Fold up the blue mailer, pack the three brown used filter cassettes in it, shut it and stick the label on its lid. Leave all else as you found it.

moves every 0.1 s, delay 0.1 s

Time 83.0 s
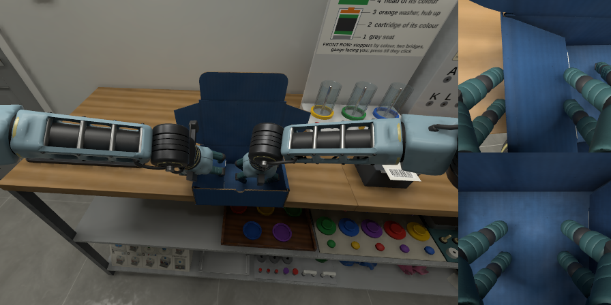C544 R521619351500591542600500499050t518467631i519533631m481532631r481467631e585543294 L486611349515582555599488491055t519535631i519464631m481464631r481540631e411539294

Lr500497500
Rm500503501 Lr500497500
Lr500496500
Lt500495500i500505500m500505500r500500499
L499501503501499501500r500501500
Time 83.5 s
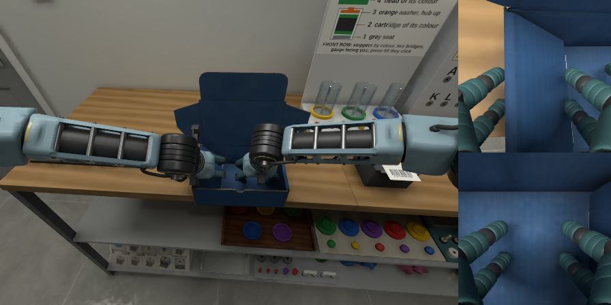C544 R521619351500591542600500499050t518467631i519533631m481532631r481467631e585543294 L486612349512582557599490493054t519535631i519465631m481465631r481539631e412539295

Rm500503501 L497502505501498502500t500495500i500505500m500505500
L496503507502498503500t500495500i500501500m500499500
R502508499 L496503508502498504500t500495500i500499500
L496503509502497504500t500495500r500499500
Rm500504500 L496503508502497504500t500495500r500499500
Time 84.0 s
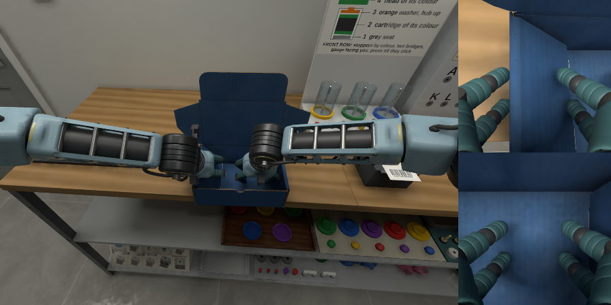C544 R521619351500591542600500499050t518467631i519533631m481532631r481467631e585543294 L485612350509581558600493494043t519528631i519468631m481467631r481542631e413539295

L496503508501497504500t500495500r500499500
Rr500498500 L495503508501497504500t500495500r500499500
Rm500504501 L495504508501497504500t500496499i500508499m500508499r500491500
L495504508502497504500t500495498i500510499m500510499r500490500
L495504509502498504500t500494499i500510499m500510499r500490500
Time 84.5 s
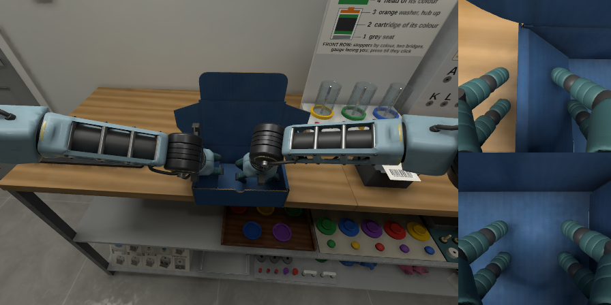C544 R521619351500591542600500499050t518467631i519533631m481532630r481466631e585543294 L483613353503580560600498498038t519523631i519469631m481467631r481542631e415540297

Rm500505502r500499501 L495503509502498504500t500493499i500507499m500507499
L494503509501497504500t500493499i500505499m500505499r500494499
Rm500506502 L494503508501497504500i500504499m500504499r500495499
L496503506t500492498i500506499m500506499r500493499
Rr500500501 Lt500491498i500506499m500506499r500493499
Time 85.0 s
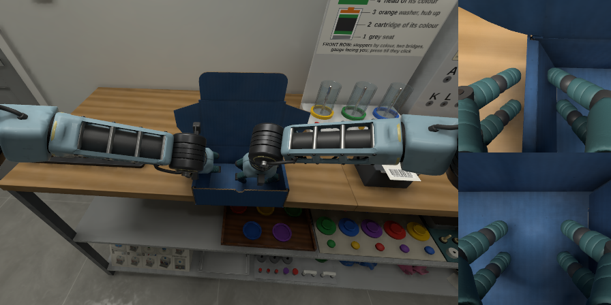C544 R521619351501591542600500499050t518467631i519533631m481532631r481466631e585543294 L481614357497579561600503501023t519519630i519480629m481478630r481531630e418540298

Rm500507501 Lt500490497i500506498m500506498r500493499
Rm500508501 L496502503t500490497i500505498m500506498r500494499
Lt500488497i500507498m500507498r500492498
R499500500m500508501 L499500500500500500500t500488497i500507498m500507498r500491498
Rr500501501 Lt500487496i500508497r500490497
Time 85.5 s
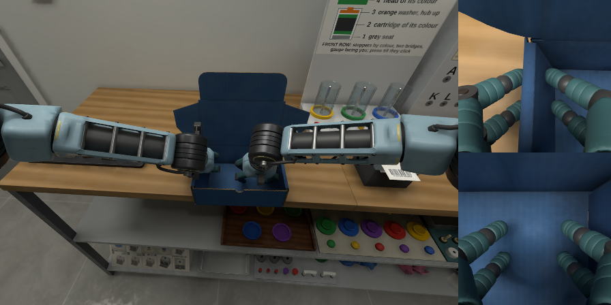C544 R521619351500591542600500499050t518467631i519533631m481531631r481466631e584543295 L481615357496579562600504501014t518516630i519486628m481486628r481525630e418540298

Rm500509501 Lt500487495i500510496m500508497r500490497
R500501500 Lt500487495i500512495m500510496r500489497
Rm500504500r500501500 Lt500486495i500513495m500512496r500489497
Rm500501500 L498501500i500515494m500513495r500488497
R501501499m500499499 L497501500t500485494i500516493m500514494r500487496
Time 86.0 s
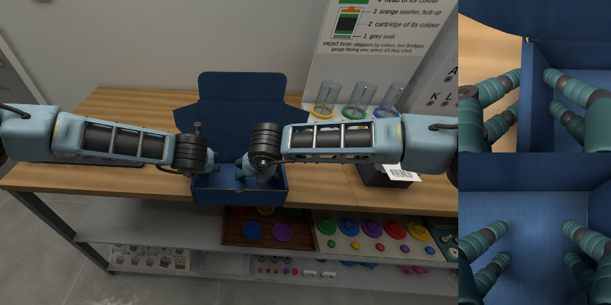C544 R521619350500591542600500499050t518467631i519533631m481539632r481466632e584543294 L481614357496579562600504501013t518514630i519485629m481486628r481523629e418540297

L496502501500499500500i500518492m500516493r500486496
Rm500498499r500502499 Lt500484493i500519491m500517492r500485495
Rm500498500r500503499 Lt500483493i500519491m500518492r500483495
Rm500498500 L497502500499499500500t500482492i500520490m500518491r500482494
L498502500i500521489m500519490r500481493
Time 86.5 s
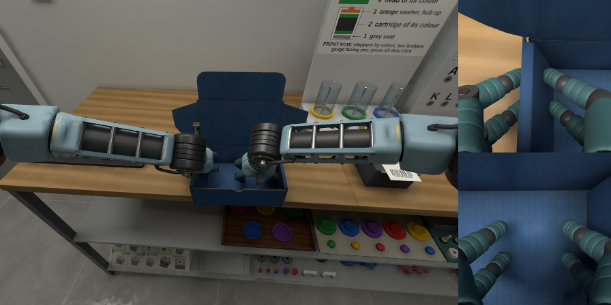C544 R521619350501591542600500499050t518467631i519533631m481535631r481466631e584543294 L480614357496578562600504501012t518514630i519486629m481486628r481522629e418540297

Lt500481491i500522488m500521489r500480492
Lt500480491i500523488r500479492
Lt500479490i500524487m500522488r500478491
Rm500500499 L498502500500499500500i500525486m500524487r500477491
Lt500478489i500526485m500525486r500476490
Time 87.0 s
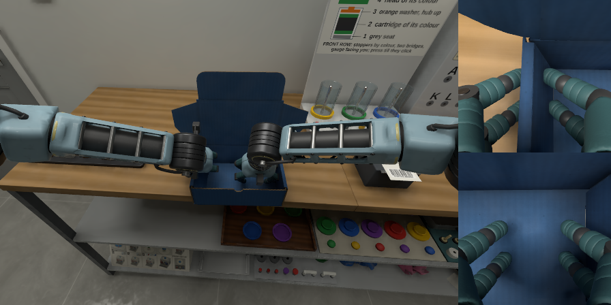C544 R521619350501591542600499499050t518467631i519533631m481534631r481467631e584543294 L480614357496579562600504501012t519514630i519486628m481486628r481521629e418540297

Lt500478489i500527485
Li500526485m500524486
Li500522487r500491496
Rr500500501
L501501499500499500500t500485493i500517491m500516491r500496499
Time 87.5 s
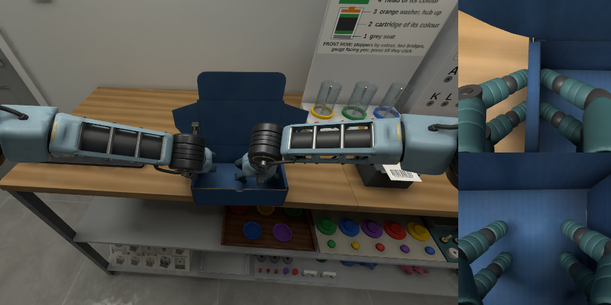C544 R521619350501591542600500499050t518467631i519533631m481533631r481468631e585543294 L480615357496579562600504502003t519510628i519491627m481491626r481511626e417540297

Rm500500501r500499501 L501503500501498501500t500489496i500512495m500511495r500502501
L501506500501496502500t500491497i500508497m500507497r500506502
L501508501502496503500t500492498i500506498m500505498r500508503
Rr500498500 L500510501502495503500t500493498i500504498m500503499r500502500
L500512501502496503500t500494498i500503499m500502499r500501500
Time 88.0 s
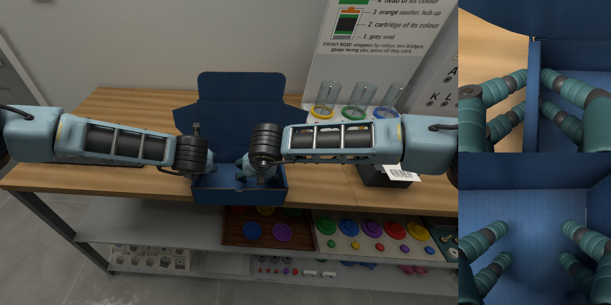C544 R521619350501591542600500499050t518467631i519533631m481533631r481468631e585543294 L480615357492577563600506504004t519511629i519490627m481490627r481516628e419540298

L499512501503497502500t500495499
L499511500503498501500t500496499i500503499r500502500
L498510499504499500500m500502499
L498510499504499500500i500503499
Rm500500499 L498510499t499494499i500505499m500505499r500498500
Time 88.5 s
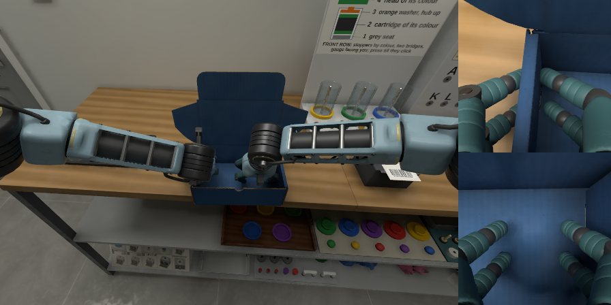C544 R521619350501591542600500499050t518467631i519533631m481533631r481467631e584543294 L480618358488574566599509508006t519511629i519489628m481489627r481518628e422542300

L498509499503500500500t500492498m500504500
Ri500501500r500499500
hold
hold
R496489501t500503500i500497500m500497500r500503500 L497504499499502498500t499494498i500505498r500499500
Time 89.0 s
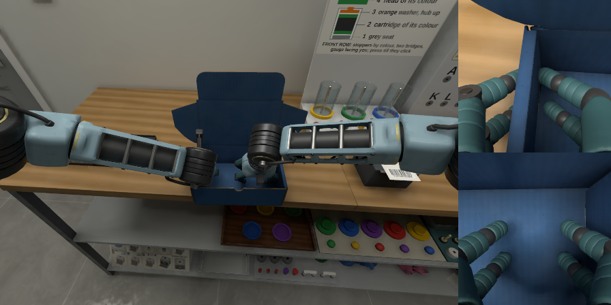C544 R521619351501591542600500499050t518467631i519532631m481532631r481467631e584543294 L480618358487573567599509509005t519509630i519488629m481488629r481517628e422543300

R493476502501499500500t500510500i500495500m500496500r500505500 L496500499497503496500t500498499i500502499m500502499
R494458502503499500500t500505500m500496500 L497495498494505495500t500501500i500499500m500499500r500501500
R500447501504499500500t500505500i500495500m500496500r500505500 L497489496492505494500t500503500i500497500m500497500r500503500
R513444499505500500500t500503500i500495500m500496500r500505500 L499483489490505494500t500504500i500495500m500496500r500506500
R525448499506500500500i500495500m500496500r500505500 L500480482488505494500t500511501i500492501m500492501r500506502
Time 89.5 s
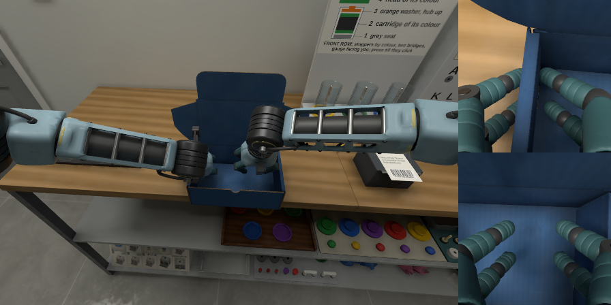C544 R520606351500589545600500500037t518474631i519527631m481527631r481472631e585538292 L479617356494578562600505504010t519512630i519486629m481485629r481519628e419541297

R540466499507500500500t500503499i500495499m500495499r500505499 L501484483t500511501i500494502r500504502
R548488500508500500500t500509497i500486496m500486496r500514496 L501491490494502497500t500507501i500495502m500495502r500500502
R542515501506500500500t500502500i500496499m500497500r500504499e531507484 Lr500499501
R528534501504500500500t500498501i500503501m500502501r500498501e519513492 L501499499i500498501r500500501
R514545500503500500500m500506502 Lt499501500
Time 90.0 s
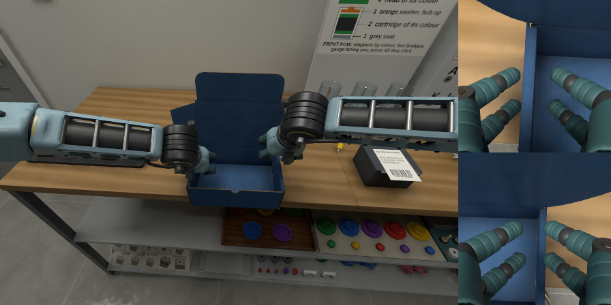C544 R535599352500585553600500500021t518480630i519517629m481518629r481482629e598534285 L479612352500584554600500500028t519522631i519478631m481478631r481522630e413539295

R506544499
R502532498 Li500499500
hold
hold
Lm500499500
